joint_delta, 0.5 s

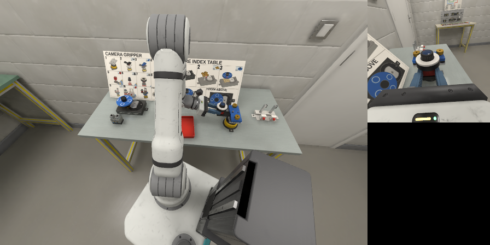R joints 66 29 131 -83 75 159, 20 -442 113, -89 -37 -28, -39 92 0, 29. Torso joints 407. Base. Head -62 52. Camera -41 83 631, 29 -54 -79, -88 -47 0

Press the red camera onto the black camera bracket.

R500502499500498501515 B500500500
